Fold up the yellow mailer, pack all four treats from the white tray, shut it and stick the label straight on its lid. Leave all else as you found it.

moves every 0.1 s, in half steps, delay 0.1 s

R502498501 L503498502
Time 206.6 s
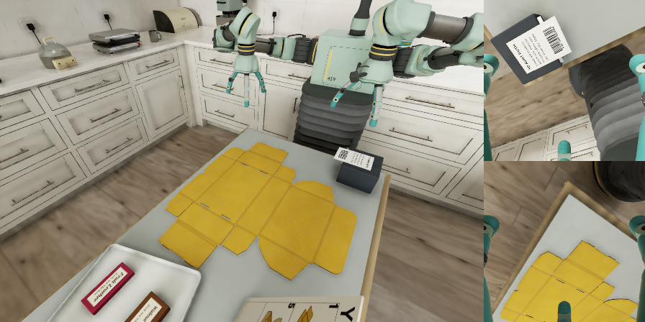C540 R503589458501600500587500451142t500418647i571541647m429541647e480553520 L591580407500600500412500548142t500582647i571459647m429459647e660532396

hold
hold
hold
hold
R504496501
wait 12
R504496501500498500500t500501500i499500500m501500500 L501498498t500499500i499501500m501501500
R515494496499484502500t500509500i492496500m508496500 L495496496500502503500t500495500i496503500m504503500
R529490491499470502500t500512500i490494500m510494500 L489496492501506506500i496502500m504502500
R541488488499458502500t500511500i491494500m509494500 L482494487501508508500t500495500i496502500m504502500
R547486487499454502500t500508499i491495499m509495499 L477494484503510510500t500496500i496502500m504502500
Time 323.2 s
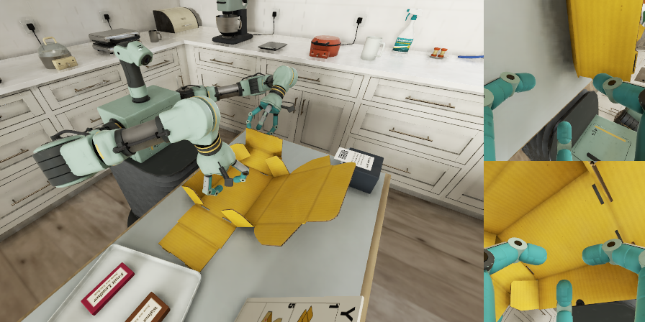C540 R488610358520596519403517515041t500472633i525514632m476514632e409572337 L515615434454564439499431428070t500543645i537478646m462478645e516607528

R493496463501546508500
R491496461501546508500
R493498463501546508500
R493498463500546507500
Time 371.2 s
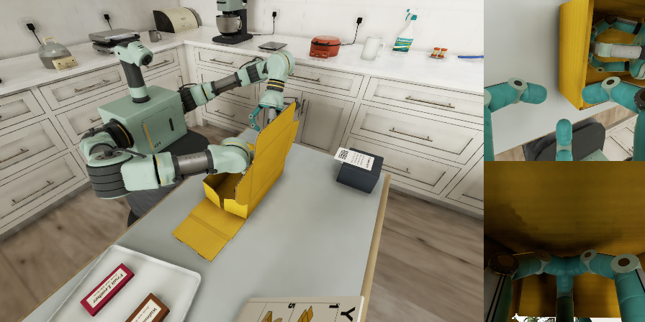C540 R516631393541572555451466580000t500495632i505505632m494504632e425586340 L520609419479587455507456411041t500528633i525486633m476486632e515583508

R452478453466504513500 L536490509494464525500
R453486459458504517500 L539492501494464525500
R454492462455504517500 L542492493496464526500
R454492462454504519500t500514488i482487480m521488479 L542492486494464528500
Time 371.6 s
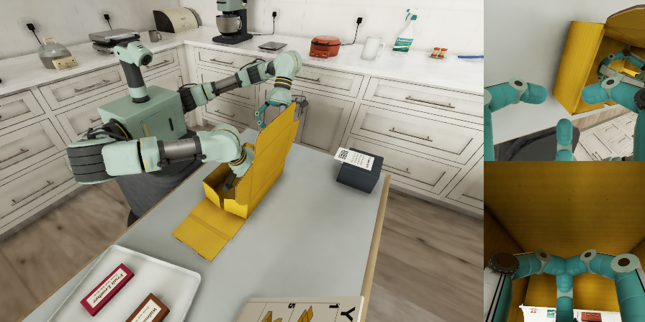C540 R508628385536584540454479587000t500495632i505505632m494504632e419575341 L526607420477582448532456416040t500528633i525486633m476486632e516586511

R453492459455506517500t500511491i486489486m517490485e492428546 L542490483496466529500
R452492460455506517500t500506494i491492491m512493490e494432550 L543490482494466528500
R454492462454506516500t500502497i497495495m506496495 L543490482494466528500
R459504465457504516500t500499500i501498499m502499499 L540492482494466528500
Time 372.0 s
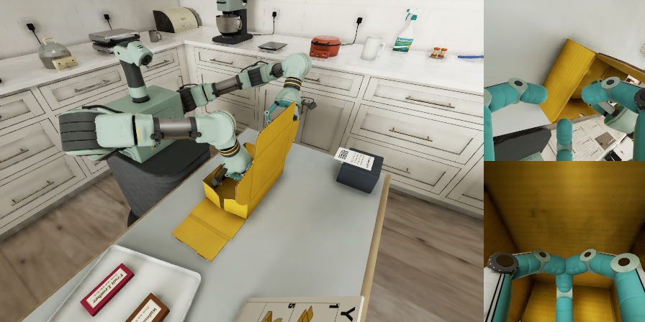C540 R501627377528595515458498591000t500494632i505504632m494503632e417563348 L534606417475577441555461426040t500528633i525486633m476486632e517588509

R469526471465504514500m502500499 L538490481496468526500
R480544480476502510500m502500498 L531492485496474522500
R491552489t500501499i499498498 L517494490498484513500
R496550495 L505496496
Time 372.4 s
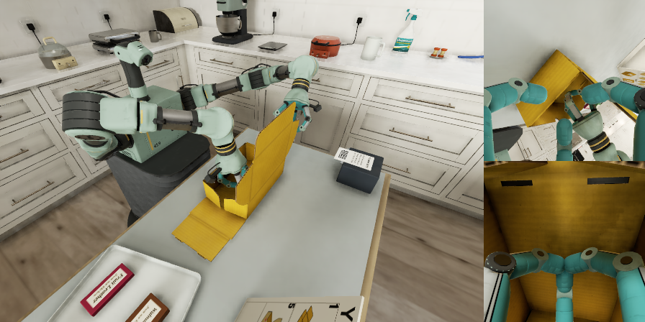C540 R496632372521598496460513591000t500492632i507504632m494504633e417557354 L541605414474571435573470438040t500528633i525486633m476486632e517590506

R500544497
R501536498i499498499
hold
R502534497
